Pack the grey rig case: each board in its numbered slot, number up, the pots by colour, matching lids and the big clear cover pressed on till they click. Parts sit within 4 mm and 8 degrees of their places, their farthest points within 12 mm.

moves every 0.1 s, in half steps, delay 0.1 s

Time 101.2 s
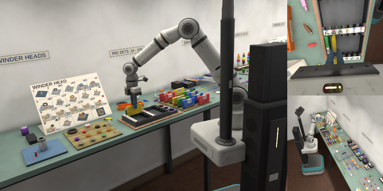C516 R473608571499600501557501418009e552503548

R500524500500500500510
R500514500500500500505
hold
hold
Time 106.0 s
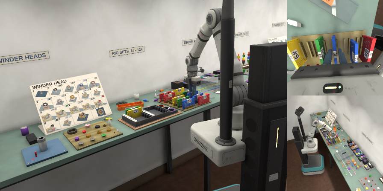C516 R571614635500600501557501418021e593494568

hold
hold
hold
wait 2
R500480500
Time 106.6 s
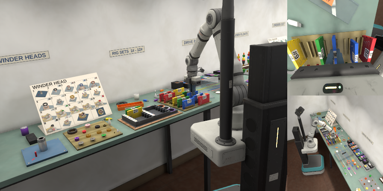C516 R571614635500600501557501418009e593494568

R498456500
R495424495
R486410487
R457432468
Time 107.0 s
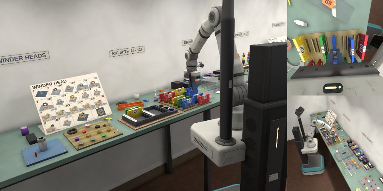C516 R570603635500600501557501418009e595492563

R428466448
R412490437
R411496433
R413500433
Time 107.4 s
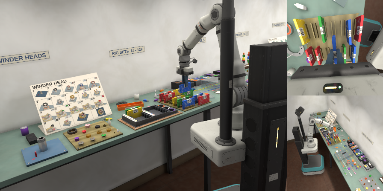C516 R555596624500600501557501418009e594489553

R410502435
R410502435
R410500435
R410500435
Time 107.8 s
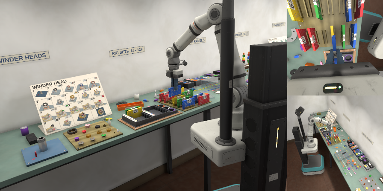C516 R536596609500600501557501418009e590489549

R408500434
R408502434
R408500434
R410500435
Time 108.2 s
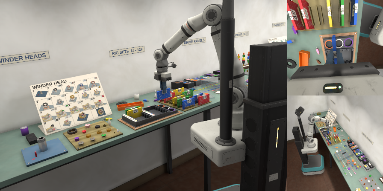C516 R516596595500600501557501418009e584490548

R408502434
R408502434
R408500434
R410500435
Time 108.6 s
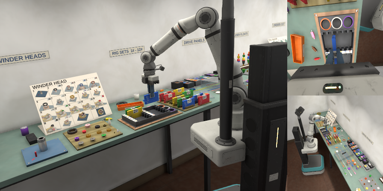C516 R497596580500600501557501418009e574492547

R412504437
R425522445
R441538459
R467540478
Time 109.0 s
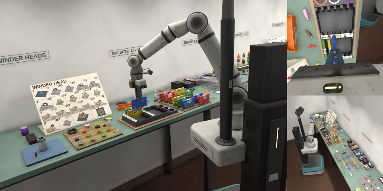C516 R480599568500600501557501418009e562497545

R489532492
R500518500
hold
hold
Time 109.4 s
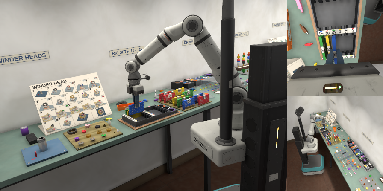C516 R477604566499600500557501418009e556500545

hold
hold
R500510500
R500522500
R500530500
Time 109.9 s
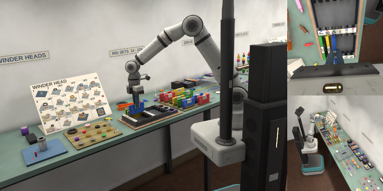C516 R477605566499600500557501418009e556500545

R500532500
R500530500
R500526500500500500510
R500514500500500500505
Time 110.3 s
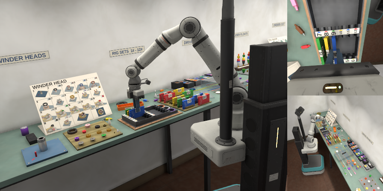C516 R477612566499600500557501418009e553502546

hold
hold
hold
hold
R500480500
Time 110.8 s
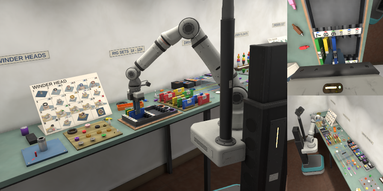C516 R477614566499600500557501418014e552503546

R503460505
R519450528
R535454555
R547472578
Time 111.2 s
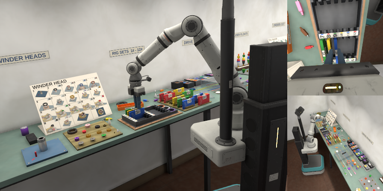C516 R479606570499600500557501418014e556500546

R553492589500500500507
R556502594
R556502594
R556502592
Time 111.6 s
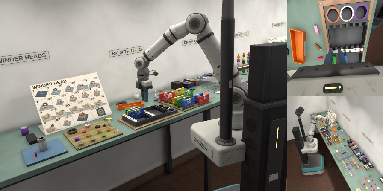C516 R491604589499600500557501418021e563498552

R556504594
R556504594
R556502594
R556502592
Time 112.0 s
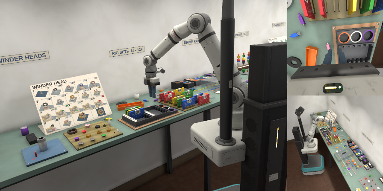C516 R503604609499600500557501418021e567498560

R556504594
R556504594
R556502592
R551502585
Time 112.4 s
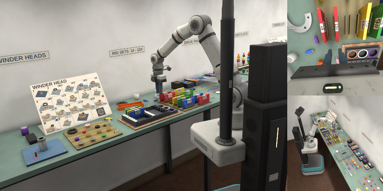C516 R515605630499600500557501418021e570500568

R545502575
R532502557
R520500534
R510500514
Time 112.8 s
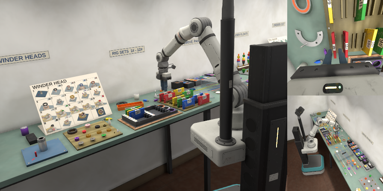C516 R524606644499600500557501418021e572503577

hold
hold
R498500500
hold
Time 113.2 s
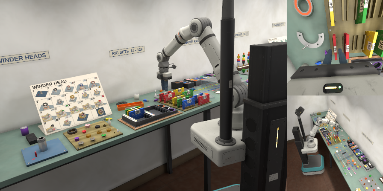C516 R524606645499600501557501418021e573503577

R500510500
R500520500
R500532500
R500536500
